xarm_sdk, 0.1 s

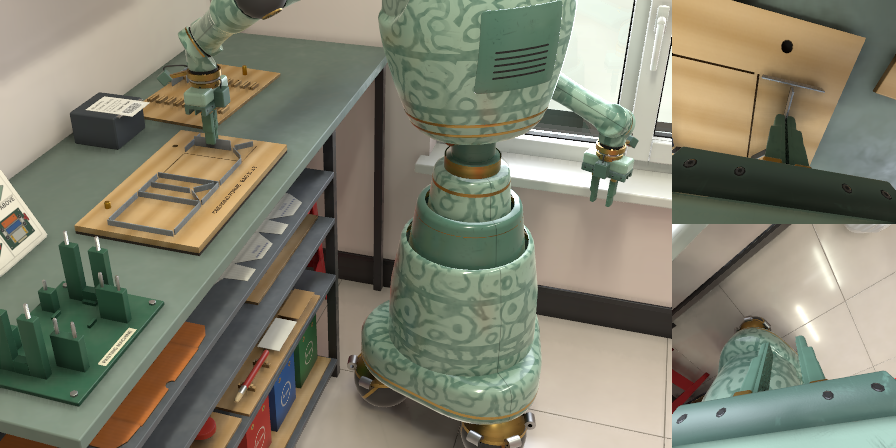R 3 -377 549, 1 1 -100, -87 -50 -1, 30. L 125 557 843, -1 -1 -100, 76 -65 0, 1. Base. Camera -1539 921 1652, 80 -31 -52, -37 -93 -2
right.set_servo_cartesian([2.7, -377.4, 548.9, -179.2, 0.4, -60.0])
right.set_gripper_position(233)
left.set_servo_cartesian([125.3, 556.6, 842.7, -179.9, 1.2, 49.4])
left.set_gripper_position(7)
base.move(0.0, 0.0, 0.0)

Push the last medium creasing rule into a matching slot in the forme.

right.set_servo_cartesian([2.9, -377.1, 548.9, -179.3, 0.4, -60.0])
left.set_servo_cartesian([125.4, 556.6, 835.4, -180.2, 0.4, 49.4])
left.set_gripper_position(0)
base.move(0.0, -0.1, 0.0)
